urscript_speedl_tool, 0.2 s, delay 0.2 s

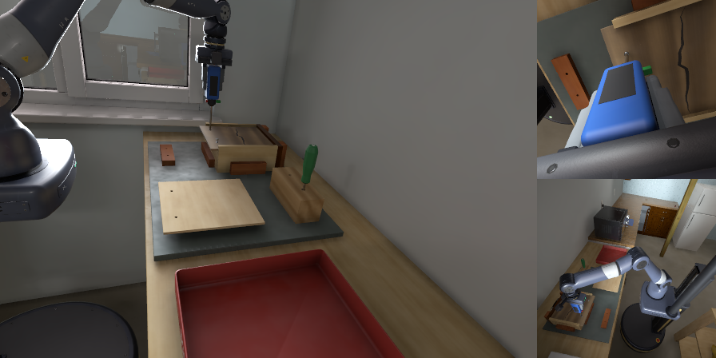R -163 201 1049, 0 100 1, 94 0 35, 42. Base. Camera 454, 6 44 89, 99 -14 0

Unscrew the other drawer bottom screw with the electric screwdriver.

speedl(in_tool([0.000, 0.000, 0.000, 0.00, 0.00, 0.00]), a=5)
rq_move(181)
set_base([0.000, 0.000, 0.00])
